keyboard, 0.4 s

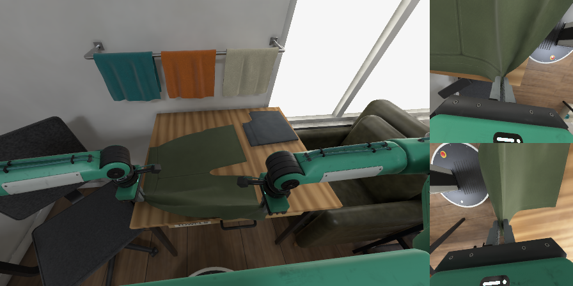R 165 539 231, 1 100 0, -10 0 99, 11. L -268 569 278, 0 100 1, 9 1 -100, 6. Base. Head -6 46. Camera 1449, 0 72 69, 100 0 0

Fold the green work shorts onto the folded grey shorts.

R> a5 r44 w38 x5 L> a3 r16 w16 x6
